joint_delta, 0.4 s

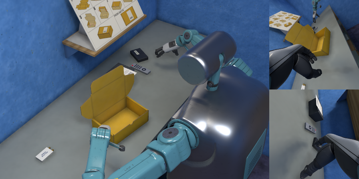R joints 39 50 -10 62 69 -55 -74, 585 -554 919, 34 -37 -87, 73 68 0, 96, tips 15 -12 123, 21 103 125, 4 105 125. L joints 75 82 -81 136 70 -41 1, 390 233 993, 18 -1 -98, -56 82 -11, 34, tips 15 -22 124, 21 -72 126, 4 -71 125. Torso joints 333. Base. Camera -308 931 2138, 46 -60 -65, -80 -60 -1

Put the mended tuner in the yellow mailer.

R501499500499500500500500t500500500i500502499m500500500 L500499500499501500499501t499501500i500500500m500500500 B491389608
